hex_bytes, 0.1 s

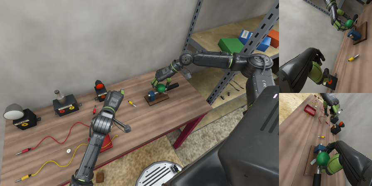R 142 634 538, 1 100 1, -99 1 -14, 47, tips 16 15 125, 24 77 125, 6 77 126, -10 42 56, -22 42 51. L -105 609 428, -17 77 61, -42 51 -75, 16, tips 17 -25 107, 17 -69 108, 6 -43 75, -10 -40 66, -21 -39 59. Base. Camera 737, 2 79 61, 100 -2 0

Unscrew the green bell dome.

7FF7FF80680A7FC586A8B800800800800800800800800800800800800800800800800800800800800800D53800800800800800800800800800800800800800800800800800800
